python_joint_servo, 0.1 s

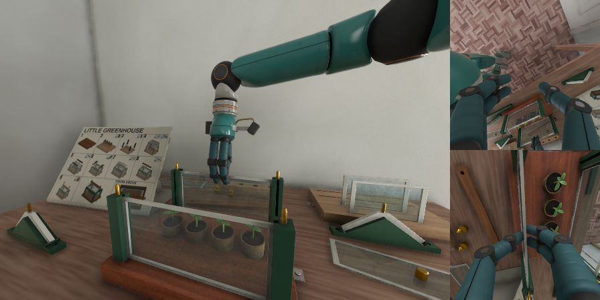R joints 98 52 -85 79 108 -84 -95, 522 -159 134, -9 8 -99, -77 62 12, 1, tips 0 -10 145, 12 8 147, -12 8 147. L joints 115 89 -73 123 -57 100 77, 315 255 312, 0 0 -100, 97 26 0, 45, tips 0 32 146, 12 -31 147, -12 -31 147. Torso joints 482. Base. Head -22 8. Camera 194 -34 248, 92 -37 -14, -37 -93 0
right.servo_j([1.719, 0.899, -1.476, 1.372, 1.885, -1.458, -1.666])
right.gripper.move(0.001)
right.move_thumb(0.000, -0.010, 0.145)
right.move_index(0.012, 0.008, 0.147)
right.move_middle(-0.012, 0.008, 0.147)
left.servo_j([2.006, 1.555, -1.268, 2.150, -0.990, 1.739, 1.348])
left.gripper.move(0.045)
left.move_thumb(0.000, 0.032, 0.146)
left.move_index(0.012, -0.031, 0.147)
left.move_middle(-0.012, -0.031, 0.147)
torso.move(0.482)
base.move(0.000, 0.000, 0.000)
head.move(-0.382, 0.140)

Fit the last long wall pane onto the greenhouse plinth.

right.servo_j([1.718, 0.900, -1.476, 1.372, 1.884, -1.457, -1.666])
right.gripper.move(0.005)
right.move_thumb(0.000, -0.012, 0.145)
right.move_index(0.012, 0.010, 0.146)
right.move_middle(-0.012, 0.010, 0.146)
left.servo_j([2.007, 1.555, -1.268, 2.150, -0.990, 1.740, 1.349])
